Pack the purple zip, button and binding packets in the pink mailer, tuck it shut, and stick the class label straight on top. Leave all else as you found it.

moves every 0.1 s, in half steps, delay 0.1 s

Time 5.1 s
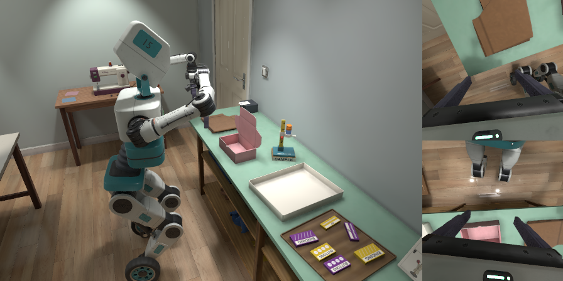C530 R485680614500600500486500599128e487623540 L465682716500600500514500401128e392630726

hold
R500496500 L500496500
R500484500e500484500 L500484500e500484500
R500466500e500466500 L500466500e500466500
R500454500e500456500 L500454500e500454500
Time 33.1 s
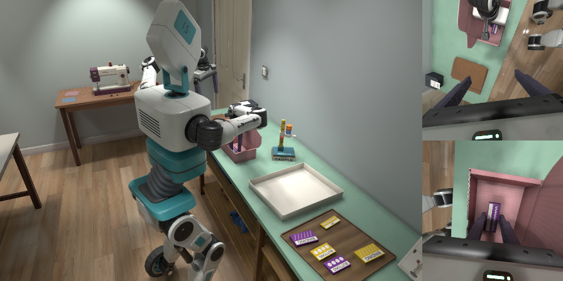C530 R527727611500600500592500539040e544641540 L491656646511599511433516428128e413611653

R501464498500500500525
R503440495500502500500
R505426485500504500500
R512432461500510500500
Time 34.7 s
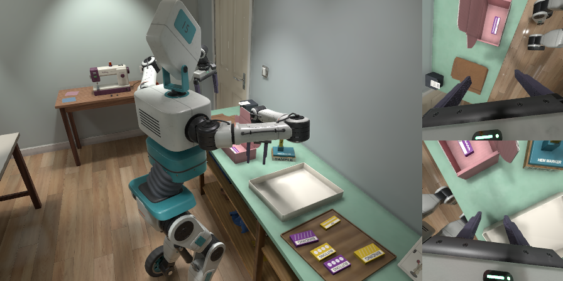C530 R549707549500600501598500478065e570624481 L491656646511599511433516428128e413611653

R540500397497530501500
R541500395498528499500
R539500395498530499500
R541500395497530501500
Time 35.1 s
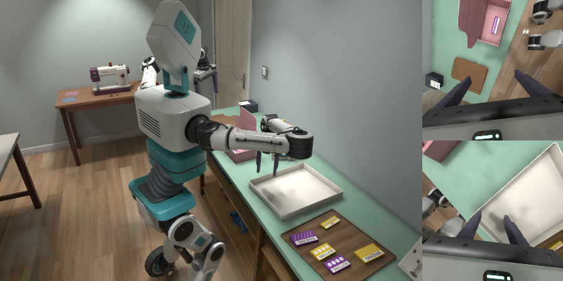C530 R557707529500600501591500459065e565626455 L491656646511599511433516428128e413611653

R540500397497530501500
R540500397498530499500
R540500397498530499500
R541500395498530499500
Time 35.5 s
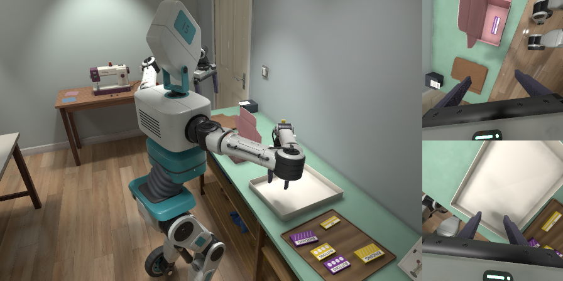C530 R566707507500600501579501439065e552629433 L491656646511599511433515428128e413611653

R541500395498530499500
R540500397498530499500
R538500396500530500500
R539500395500530500500e443514466 Le502500501
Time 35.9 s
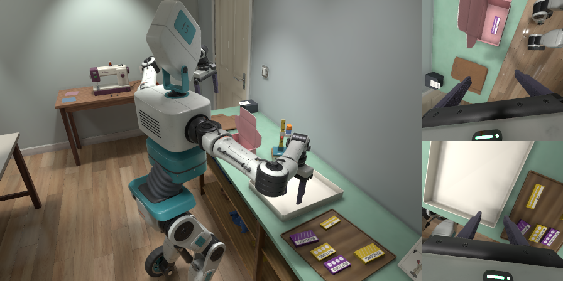C530 R576707481500600501561501421065e537632419 L491656646511599511433516428128e413611653

R541500395498530499500e452516475
R542500398498530499500e462512482
R540500397497530501500e469506485
R540500397498530499500e477504491 Le496494498
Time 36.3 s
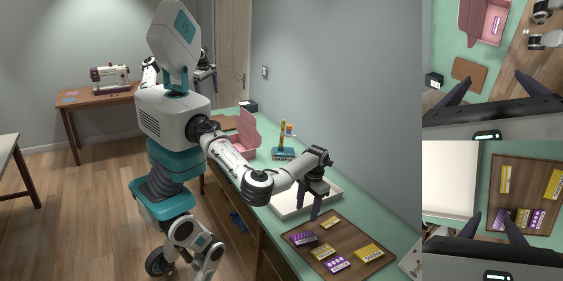C530 R584707458500600501541501409065e525635412 L491656647511599511433516428128e413611653

R540500397498528499500e485506495
R540498397498528499500
R540500397498530499500
R539500399498530499500
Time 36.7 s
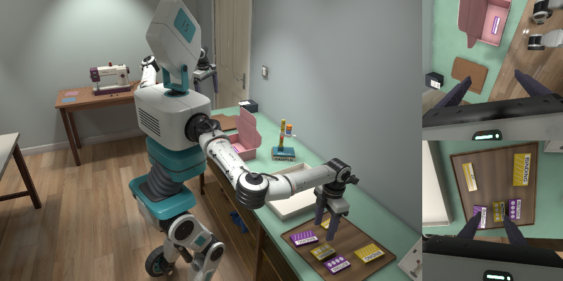C530 R593706435500600501520501402065e522636411 L491656646511599511433516428128e413610653

R538500407498528499500e519498507
R529500430498520499500e514504507
R520500454498512499500e511498505
R512498479498506499500e509498504
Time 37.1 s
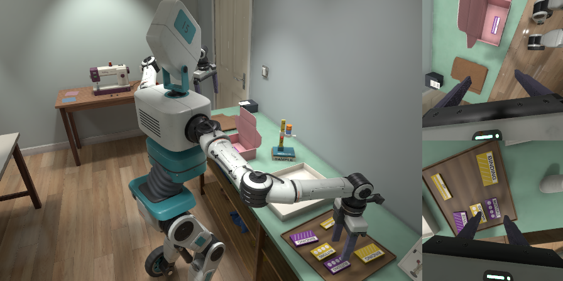C530 R600707417499600501502501400065e525635412 L491656646511599511433516428128e413610653

Re504502502
hold
R500500500498500499500
hold
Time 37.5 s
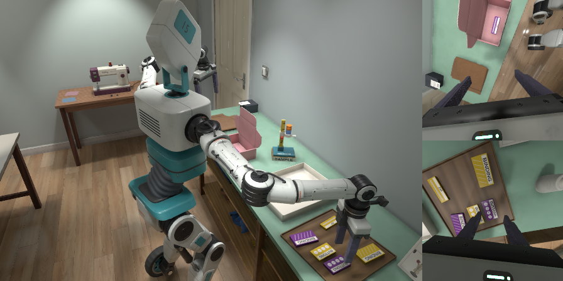C530 R601706416500600500500500400065e526635413 L491656646511599511433516428128e413610653

hold
hold
R499506502500496500500
R499514502500490500500
R501524503500480500500
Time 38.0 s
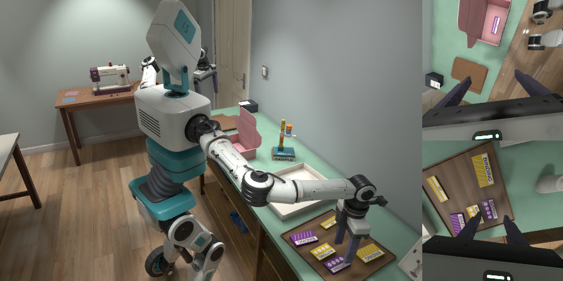C530 R601707416500600500502500400065e526635413 L491656646511599511433516428128e413610653

R500530504500474500496
R500536504500470500500
R500540504500468500500
R498538504500468500496
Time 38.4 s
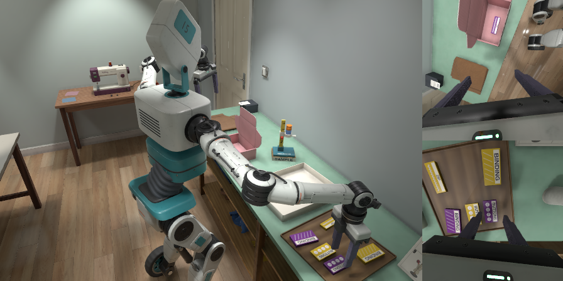C530 R601713416500600500519500402062e527635413 L491656646511599511433516428128e413610653

R498534504501472498500
R499526502501478498500
R499516502500486500500
R500508500
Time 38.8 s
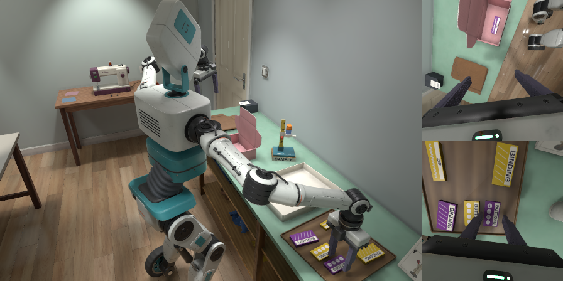C530 R601721417500600500541500409058e528635414 L491656646511599511433516428128e413610653

R500502500
R500500500500500500497
hold
hold
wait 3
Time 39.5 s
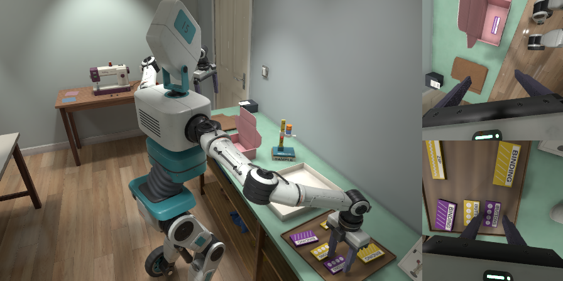C530 R601722417500600500542500409058e528634414 L491656646511599511433516428128e413610653

hold
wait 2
R501502503
R501508503
R499512502
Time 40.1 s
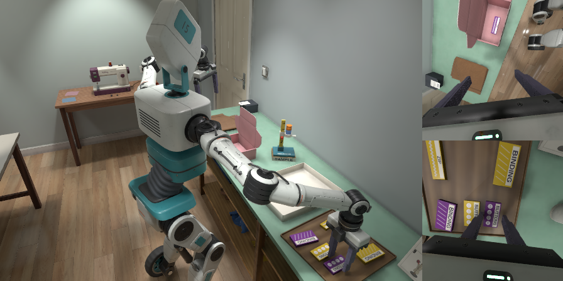C530 R601722418500600500542500409055e528634414 L491656646511599511433516428128e413610653

R498516499
R500516500
R500514500
R500510500
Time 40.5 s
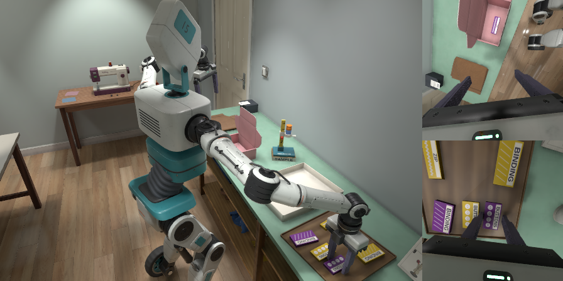C530 R601726418500600500542500409055e529634414 L491656646511599511433516428128e413610653

hold
R500502500
R500500500500500500496
hold
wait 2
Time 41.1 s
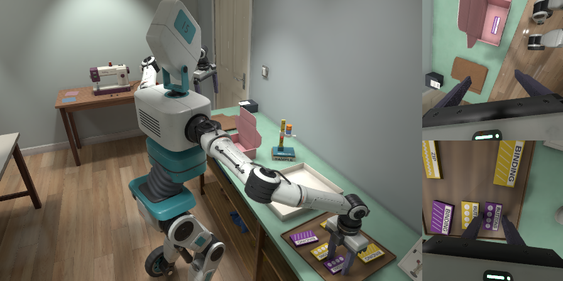C530 R601727418500600500542500409055e530634415 L491656646511599511433516428128e413610653

R500500500500500500496
hold
R500500500500500500496
hold
R500500500500500500496
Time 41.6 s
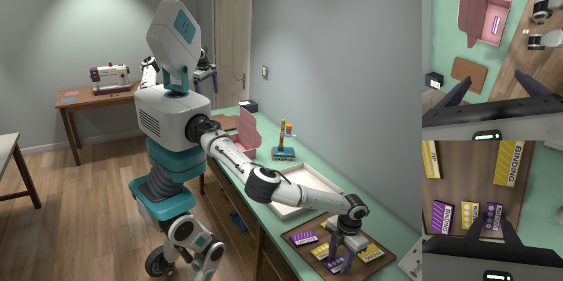C530 R601726418500600500542500409045e530634415 L491656646511599511433516428128e413610653

R500500500500500500505
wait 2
R499492502
R497480505
R492464516500496500500e482508491
R486454533500490500500
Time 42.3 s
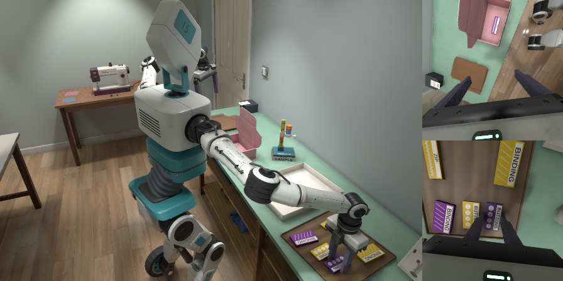C530 R600724418500600500542500409045e529634414 L491656646511599511433516428128e413610653

R479452559500484500500
R468456576499478502500
R465462587502476501500
R462470593502476501500e495502497
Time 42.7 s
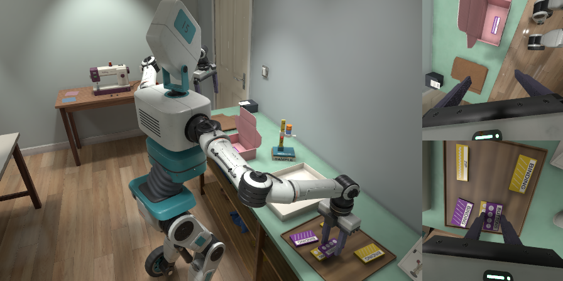C530 R596714430501600499552499415045e523635412 L491656646511599511433516428128e413610653

R461480596501476503500e502504501
R462486599501474503500e514504507
R463492602502474501500
R461494601502476501500
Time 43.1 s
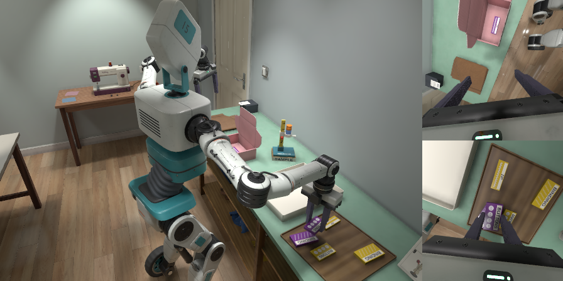C530 R587709451500600499567499426045e524635412 L491656646511599511433516428128e413610653

R460496603502476501500
R460496603502474501500
R461494601502474501500
R461494601502476501500
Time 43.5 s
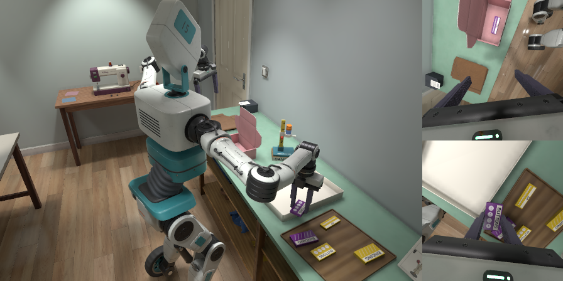C530 R580709470500600499579499438045e531633415 L491656646511599511433516428128e413610653

R461496601502476501500
R461496601502474501500
R461498601502474501500
R462498599500476500500e569482573 Le500500500
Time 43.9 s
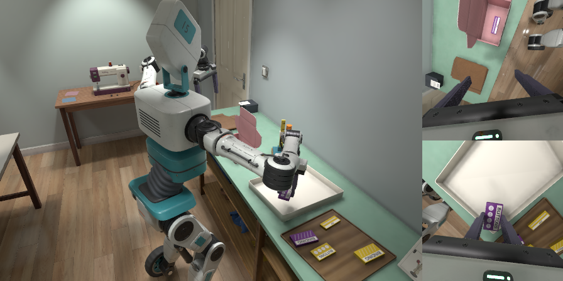C530 R570707495500600500590500457045e545630425 L491656646511599511433516428128e413610653

R462498599500476500500e568476586
R461498601502474501500
R461500601502474501500
R461500601502476501500
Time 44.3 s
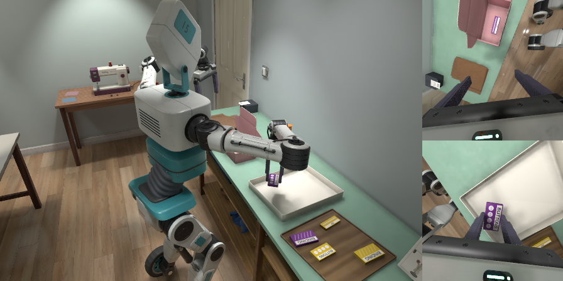C530 R562707514501600499596499472045e560626444 L491656646511599511433516428128e413610653

R461500601502476501500
R463500600502476501500
R463500600502474501500e520492611
R461500601500474500500e512492614
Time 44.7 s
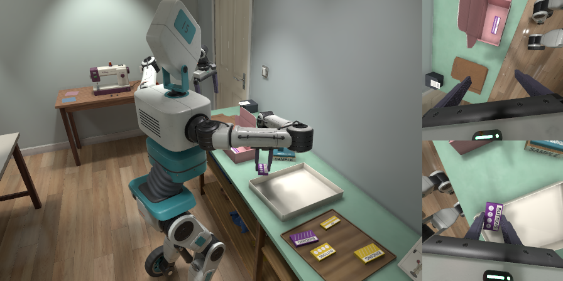C530 R554707536500600499600500491045e569625468 L491656646511599511433516428128e413610653

R461498601501476498500e503494610
R461500601502476501500
R461500601502476501500
R461498601503476499500
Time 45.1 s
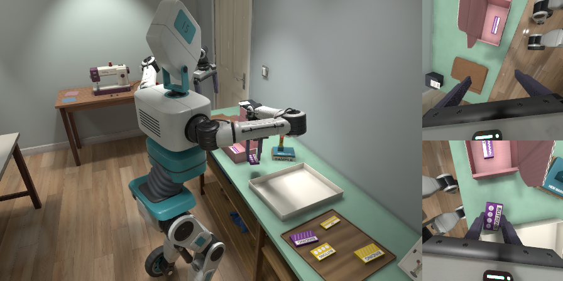C530 R545707559500600499599500510045e570624493 L491656647511599511433516428128e413610653

R461498601503474499500
R463500600502476501500
R464500598502480501500
R464500598503484499500
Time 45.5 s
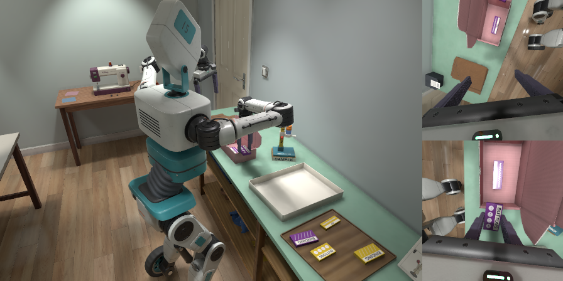C530 R536707584500600499595501531045e563626515 L491656646511599511433516428128e413610653

R468500595503490499500
R473500589
R482500567
R488500543
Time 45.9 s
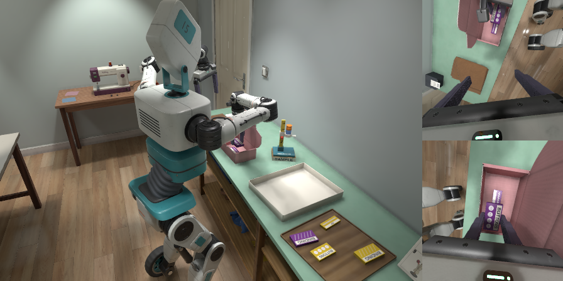C530 R528707604499600499592501538045e551628534 L491656647511599511433516428128e413610653

R497498521
hold
hold
hold
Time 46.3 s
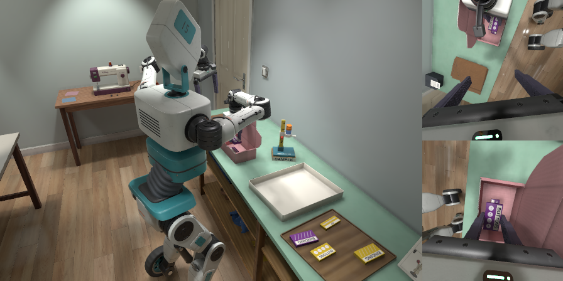C530 R526707610500600500592500538045e547629538 L491656646511599511433516428128e413610653

R500500500
hold
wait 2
R502514501
R504530502
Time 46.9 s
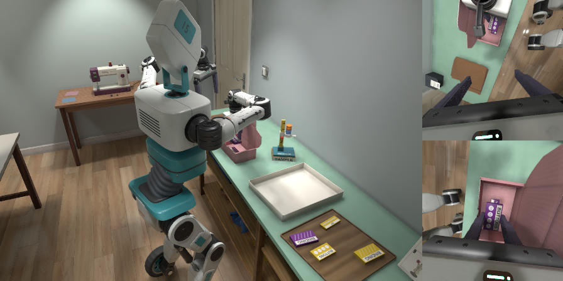C530 R526707610500600500592500538045e547629538 L491656646511599511433516428128e413610653

R504550502500498500500
R504562500
R504558500
R504546502
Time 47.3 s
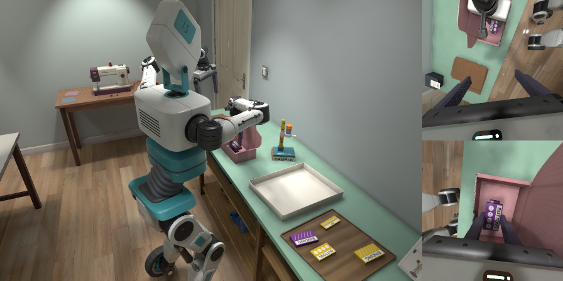C530 R527719610500600500592500539045e546634539 L491656647511599511433516428128e413610653

R500530500
R500516500500500500510
R500506500500500500508
hold
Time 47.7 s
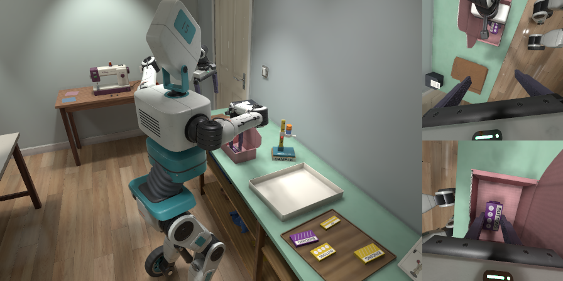C530 R528724610500600500592500539045e545638539 L491656646511599511433516428128e413610653

hold
hold
hold
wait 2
R500484500
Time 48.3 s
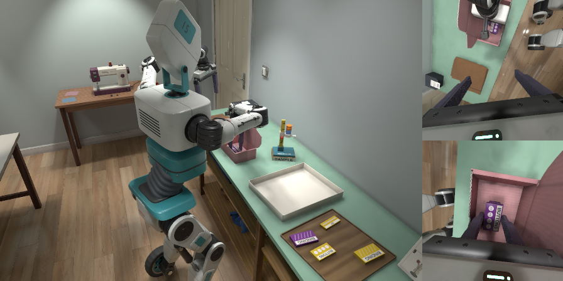C530 R527725610500600500592500539053e545639539 L491656646511599511433516428128e413610653

R501466498500498500518
R504446491
R506434478500496500500
R513442455500488500500
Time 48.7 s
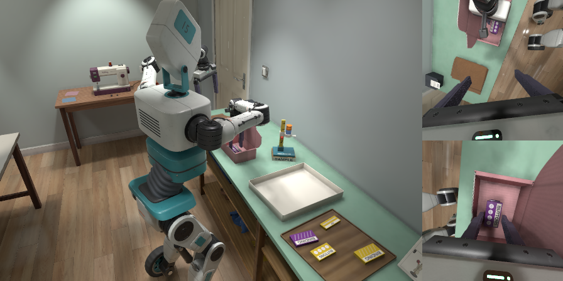C530 R528718610500600500592500540053e547635538 L491656647511599511433516428128e413610653

R521462433498482499500
R528478414498478499500e554474428
R530488404499474502500e555474413
R533494398499474502500e550484409 Le500502500
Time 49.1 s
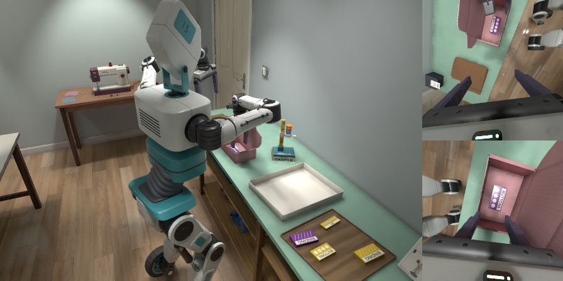C530 R532708596501600500586499551071e557627526 L491656647511599511433516428128e413610653

R532496396497474501500
R532496396497474501500
R533502394497474501500
R535502395498474499500
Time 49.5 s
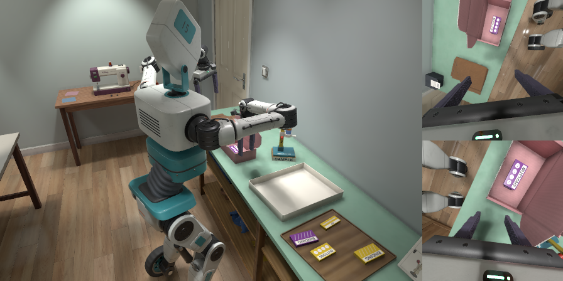C530 R539707573500600501574499567071e567625505 L491656646511599511433516428128e413610653

R535502395498472499500
R532500396497472501500
R534500396497474501500e495496389
R535500395497474501500e485496387
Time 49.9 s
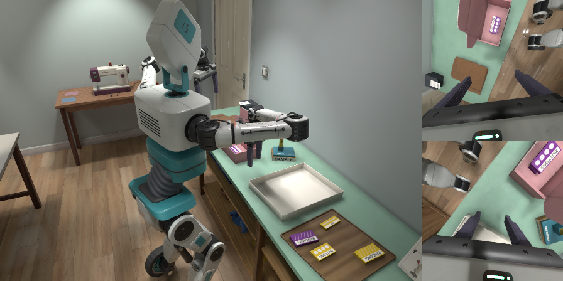C530 R547707551500600501559499581071e570625480 L491656646511599511433516428128e413610653

R532500396498474499500e475502384
R532500396498474499500e466506386
R534500396498474499500
R535500395497474501500
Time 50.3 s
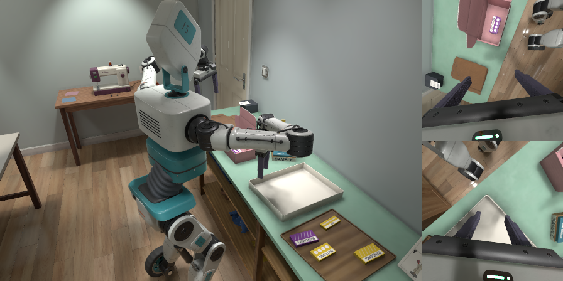C530 R554707528500600501542499591071e565625454 L491656646511599511433516428128e413611653

R533500394497474501500
R532500396498472499500
R534500396498472499500
R534498396498474499500
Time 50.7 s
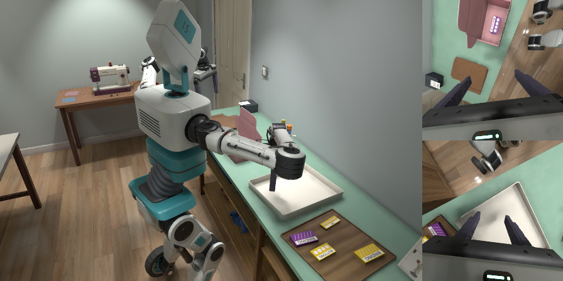C530 R560707507500600501525500597071e550629430 L491656646511599511433515428128e413610653

R535500395498474499500
R532500396498472499500e422518450
R532500396498472499500e430520462
R534500396498474499500e435518469
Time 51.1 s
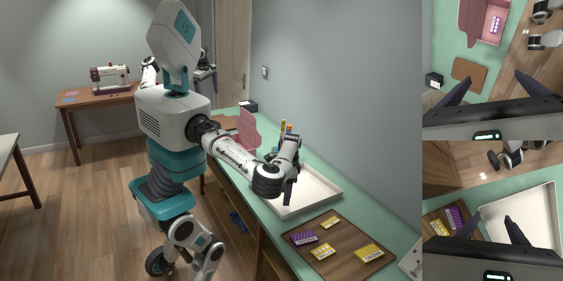C530 R568707482500600501502499600071e532633416 L491656646511599511433515428128e413610653

R534500396498474499500e441512474
R532500400498474499500e451508481
R530500406498474499500e463510489
R523498429498480499500
